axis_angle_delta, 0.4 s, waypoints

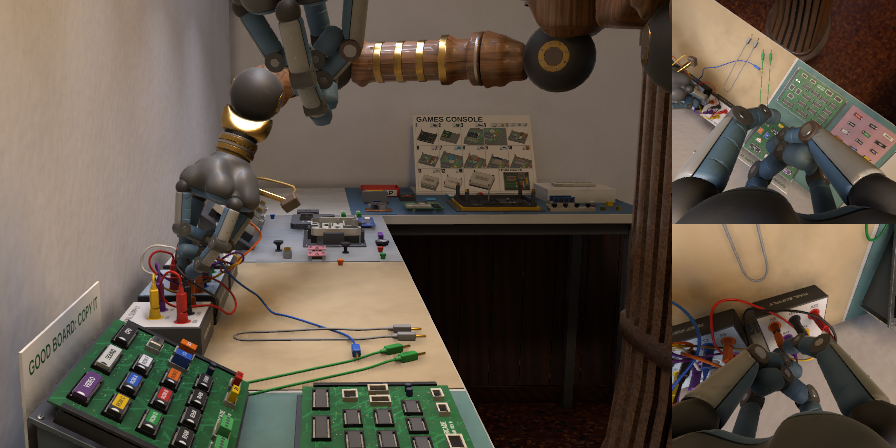R 728 36 108, 36 23 -91, 77 48 43, 0, tips 0 21 149, 10 0 175, 0 -25 105, -10 0 175. L 543 365 363, -23 -30 -93, -95 26 15, 0, tips 0 -20 150, 20 0 179, 0 24 107, -20 0 179. Base. Camera 581 1174 383, -6 -98 -18, -100 6 0

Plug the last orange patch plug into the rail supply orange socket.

right position: -0.1 0.0 -0.4; rotation: 0.41 0.51 0.76 0.1; thumb: 0.0 0.5 -0.5; index: -1.9 0.0 -1.3; middle: 0.0 -0.1 0.8; ring: 1.9 0.2 -1.4
left position: 0.0 0.0 0.0; thumb: 0.0 -0.6 -0.9; index: 0.0 0.0 0.0; middle: 0.0 0.2 0.7; ring: 0.0 0.0 -0.1
base: 0.0 0.0 0.0
